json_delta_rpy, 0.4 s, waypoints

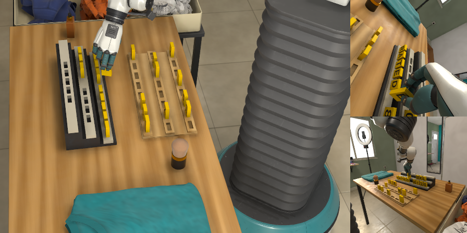R 383 -537 126, 11 -23 -97, 91 41 0, 6, tips 15 36 124, 24 57 126, 7 56 126, -11 42 56, -22 42 51. Base. Camera 1541 267 1322, -64 -30 -71, -48 87 6

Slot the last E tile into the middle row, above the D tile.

{"arm": {"position": {"x": 35.8, "y": -13.6, "z": 13.8}, "rotation": {"roll": -0.2, "pitch": -0.7, "yaw": -33.6}, "grip": 0.00, "thumb": {"thumb_x": 1.7, "thumb_y": 14.7, "thumb_z": -4.4}, "index": {"index_x": -1.1, "index_y": -6.6, "index_z": -3.1}, "middle": {"middle_x": -0.5, "middle_y": -6.9, "middle_z": -4.0}, "ring": {"ring_x": -0.2, "ring_y": 0.3, "ring_z": -0.4}, "little": {"little_x": 0.8, "little_y": -0.9, "little_z": 0.8}}}
